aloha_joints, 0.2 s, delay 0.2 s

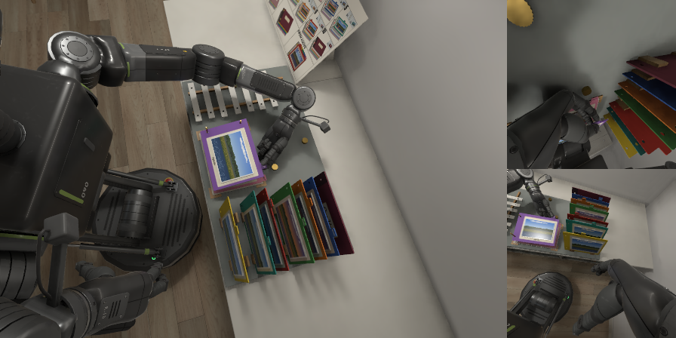R joints 131 64 -72 130 127 -102 84, 251 -190 1104, -43 22 -88, 90 -1 -44, 96, tips 15 -12 123, 23 106 124, 6 106 125, -10 40 66, -22 39 60. L joints 66 30 -53 56 120 -102 83, 503 116 871, -51 -84 16, 7 15 99, 2, tips 15 -39 125, 24 -55 125, 6 -57 125, -10 -43 55, -22 -42 51. Torso joints 214. Base. Camera 426 -155 1592, 6 33 -94, 99 8 9
[1.160, 0.531, -0.933, 0.972, 2.087, -1.788, 1.447, 0.02, 0.015, -0.039, 0.125, 0.024, -0.055, 0.125, 0.006, -0.057, 0.125, -0.010, -0.043, 0.055, -0.022, -0.042, 0.051, 2.294, 1.118, -1.258, 2.277, 2.215, -1.773, 1.461, 1.00, 0.015, -0.012, 0.123, 0.023, 0.106, 0.124, 0.006, 0.106, 0.125, -0.010, 0.040, 0.066, -0.022, 0.039, 0.060, 0.214, 0.000, 0.000, 0.000]

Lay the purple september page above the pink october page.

[1.208, 0.557, -0.981, 1.065, 1.996, -1.763, 1.556, 0.15, 0.015, -0.033, 0.124, 0.024, -0.060, 0.125, 0.006, -0.065, 0.125, -0.010, -0.041, 0.060, -0.022, -0.040, 0.056, 2.294, 1.118, -1.258, 2.277, 2.215, -1.773, 1.461, 1.00, 0.015, -0.012, 0.123, 0.023, 0.106, 0.124, 0.005, 0.106, 0.125, -0.010, 0.040, 0.067, -0.021, 0.038, 0.060, 0.214, 0.000, 0.000, 0.000]
